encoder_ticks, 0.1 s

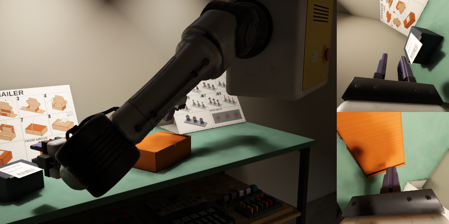R joints 83 38 -107 119 56 -73 -2, 468 -138 149, 31 0 -95, 95 1 31, 0. L joints 12 61 -47 107 -60 -44 27, 526 384 146, 100 2 0, 0 0 -100, 28. Torso joints 401. Base. Camera -285 900 442, 57 -79 -21, -81 -58 -2
2987,2486,834,3396,2682,1220,2021,0,2185,2744,1516,3270,1370,1551,2360,28,401,0,0,2048

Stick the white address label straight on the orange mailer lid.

2988,2499,833,3396,2683,1226,2008,0,2185,2724,1514,3243,1347,1559,2374,28,401,0,0,2048
